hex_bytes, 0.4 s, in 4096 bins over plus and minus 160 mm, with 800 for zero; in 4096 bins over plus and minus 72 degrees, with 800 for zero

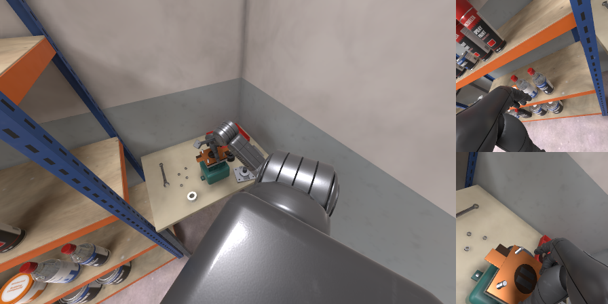R -73 539 495, -1 100 1, -48 -1 88, 72, tips 15 -12 123, 15 106 124, 6 44 74, -10 40 66, -21 39 60. L -394 572 -69, 0 100 0, 80 0 -60, 96, tips 15 12 123, 21 -106 124, 4 -106 125, -13 -107 122, -28 -104 102. Base. Head -58 47. Camera 715, 0 74 68, 100 0 0

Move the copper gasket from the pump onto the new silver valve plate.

8027F483F80080080041F800800800800800800800800800800800800800800800800800800800800800000800800800800800800800800800800800800800800800800800800800800
